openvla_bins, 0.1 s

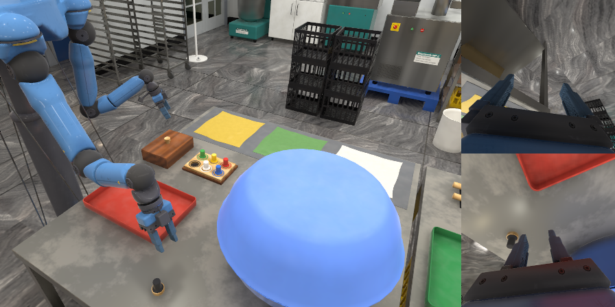R -191 265 938, 24 90 37, 66 -43 62, 42. L -346 -228 1724, 36 73 59, -16 -57 81, 94. Base. Camera 846, 1 -82 -58

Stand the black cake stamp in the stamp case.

126 138 115 127 133 131 114 128 128 128 128 128 128 255 128 128 128
